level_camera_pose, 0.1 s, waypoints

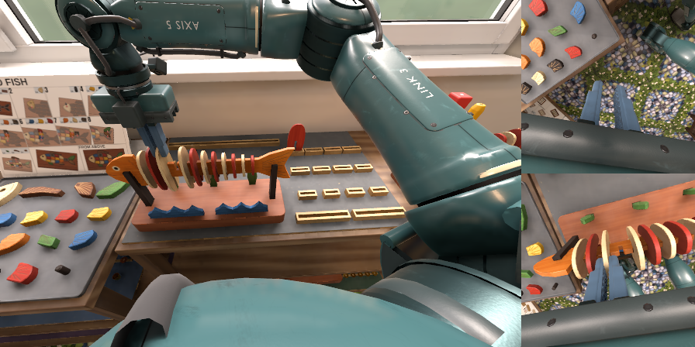R -206 239 308, -1 100 0, 100 1 7, 5. L -411 183 80, -1 100 0, 73 1 -68, 17. Base. Head -24 45. Camera 1173, 0 71 71, 100 0 0
R448560327499600500600501507005 L397546270499600500573501432017 B500500500 E500500

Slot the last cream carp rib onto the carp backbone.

R449560327500600499600500506005 L397546270500600500573500432017
